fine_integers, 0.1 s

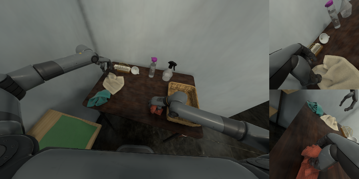R 422 -124 743, 0 0 -100, 48 88 0, 11, tips 17 37 121, 25 64 124, 6 65 124, -14 62 121. L 675 246 878, -1 -1 -100, -85 53 0, 41, tips 17 -18 124, 26 -76 125, 6 -76 125, -15 -76 121. Base. Head 3 53. Camera 125 4 1356, 60 3 -80, 5 -100 0
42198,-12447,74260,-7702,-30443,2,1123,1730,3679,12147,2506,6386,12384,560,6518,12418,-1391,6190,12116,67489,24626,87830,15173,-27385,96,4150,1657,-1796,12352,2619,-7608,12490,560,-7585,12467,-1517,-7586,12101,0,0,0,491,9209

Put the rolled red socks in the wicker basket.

42207,-12346,76647,-7702,-30445,-7,794,1730,3867,12134,2506,6186,12384,560,6370,12383,-1407,6070,12111,67484,24632,87839,15174,-27385,98,4166,1666,-1769,12353,2603,-7538,12488,560,-7543,12461,-1506,-7558,12101,0,0,0,488,9203
